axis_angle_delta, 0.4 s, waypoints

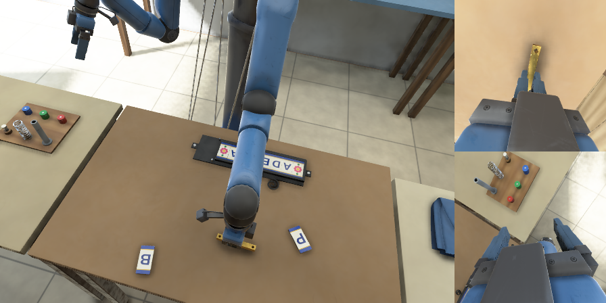R 436 -310 215, 46 -13 -88, -41 -91 -8, 94. L 541 477 39, 0 0 -100, 92 39 0, 13. Base. Camera 814 622 843, -49 -35 -80, -64 76 6

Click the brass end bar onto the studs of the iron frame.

right position: -0.1 0.0 0.0
left position: -6.6 -7.6 1.4; rotation: -0.01 0.00 -1.00 25.8; gripper: 0.6
base: 0.0 0.0 0.0
